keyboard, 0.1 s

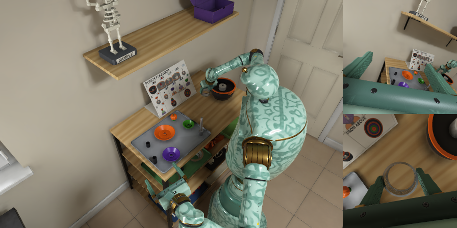R 204 1109 1377, -12 93 34, 94 0 33, 68. L -73 790 486, -49 7 87, 86 -16 49, 110. Base. Camera 1289, -3 70 72, 100 4 0

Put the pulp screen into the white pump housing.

R> d17 f2 w17 e1 x4
